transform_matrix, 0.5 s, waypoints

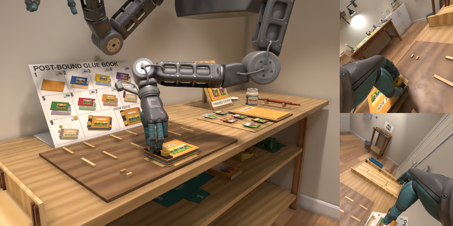R 506 -214 432, 0 0 -100, 100 0 0, 96, tips 15 -12 123, 21 106 124, 4 106 125, -13 107 122. L 380 50 52, 0 -1 -100, -40 -92 1, 34, tips 15 -22 124, 24 -72 125, 6 -71 125, -10 -41 66. Base. Camera 883 596 333, -71 -67 -24, -69 73 0
right matrix: 0.000 1.000 0.000 0.506 1.000 0.000 0.000 -0.214 0.000 0.000 -1.000 0.432; gripper: 0.096; thumb: 0.015 -0.012 0.123; index: 0.021 0.106 0.124; middle: 0.004 0.106 0.125; ring: -0.013 0.107 0.122
left matrix: 0.918 -0.398 -0.001 0.380 -0.398 -0.918 -0.006 0.050 0.001 0.006 -1.000 0.052; gripper: 0.034; thumb: 0.015 -0.022 0.124; index: 0.024 -0.072 0.125; middle: 0.006 -0.071 0.125; ring: -0.010 -0.041 0.066
base: 0.000 0.000 0.000

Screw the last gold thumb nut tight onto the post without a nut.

left matrix: 0.915 -0.402 -0.003 0.380 -0.403 -0.915 -0.006 0.049 0.000 0.006 -1.000 0.052; gripper: 0.024; thumb: 0.015 -0.027 0.124; index: 0.024 -0.066 0.125; middle: 0.006 -0.065 0.125; ring: -0.010 -0.041 0.065
base: 0.000 0.000 0.001
